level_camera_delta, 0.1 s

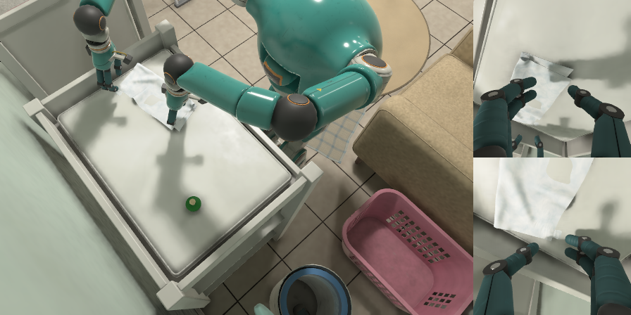R -379 875 645, -6 100 -1, -20 -3 -98, 41, tips 0 -30 145, 12 28 147, -12 28 147. L -180 875 531, -19 97 12, -23 7 -97, 49, tips 0 34 145, 12 -32 146, -12 -33 147. Camera 1837, 0 92 40, 100 0 0

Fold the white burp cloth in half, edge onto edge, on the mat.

R500500500500500500501t500500500m500500500 L498502498497518499501t500500500i500499500m500499500
